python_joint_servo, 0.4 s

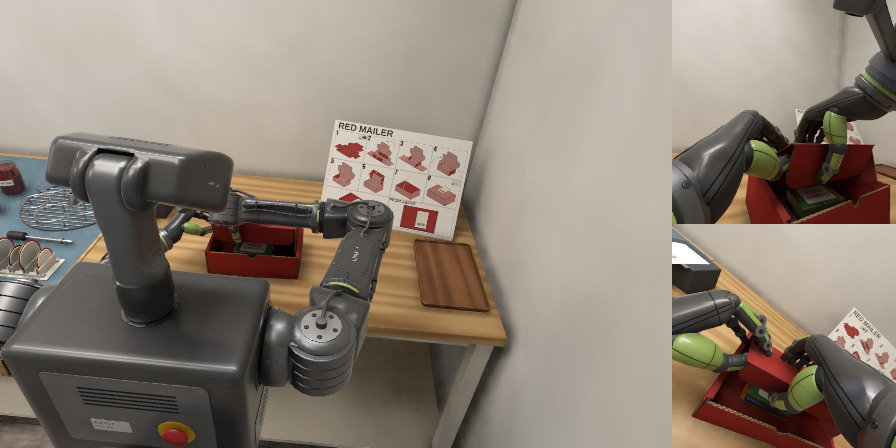R joints 91 16 -91 106 38 -89 91, 524 22 930, 26 1 -97, 97 0 26, 52, tips 16 17 125, 21 83 125, 4 86 125, -13 85 121, -27 86 109. L joints 26 42 -38 109 9 -1 80, 529 73 944, 40 -86 -31, -71 -7 -71, 2, tips 16 -36 124, 20 -51 125, 5 -55 124, -12 -59 121, -27 -51 109. Torso joints 335. Base. Camera -355 -233 1587, 82 1 -57, 7 -100 7
right.servo_j([1.580, 0.279, -1.583, 1.849, 0.664, -1.557, 1.582])
right.gripper.move(0.052)
right.move_thumb(0.016, 0.017, 0.125)
right.move_index(0.021, 0.083, 0.125)
right.move_middle(0.004, 0.086, 0.125)
right.move_ring(-0.013, 0.085, 0.121)
right.move_little(-0.027, 0.086, 0.109)
left.servo_j([0.451, 0.737, -0.668, 1.910, 0.156, -0.022, 1.402])
left.gripper.move(0.002)
left.move_thumb(0.016, -0.036, 0.124)
left.move_index(0.020, -0.051, 0.125)
left.move_middle(0.005, -0.055, 0.124)
left.move_ring(-0.012, -0.059, 0.121)
left.move_little(-0.027, -0.051, 0.109)
torso.move(0.335)
base.move(0.000, 0.000, 0.000)

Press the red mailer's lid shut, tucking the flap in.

right.servo_j([1.564, 0.293, -1.588, 1.865, 0.661, -1.544, 1.581])
right.gripper.move(0.051)
right.move_thumb(0.015, 0.017, 0.124)
right.move_ring(-0.013, 0.084, 0.122)
right.move_little(-0.027, 0.085, 0.109)
left.servo_j([0.391, 0.708, -0.639, 1.887, 0.119, 0.038, 1.362])
left.gripper.move(0.000)
left.move_thumb(0.028, -0.063, 0.112)
left.move_index(0.020, -0.044, 0.122)
left.move_middle(0.005, -0.042, 0.117)
left.move_ring(-0.012, -0.055, 0.118)
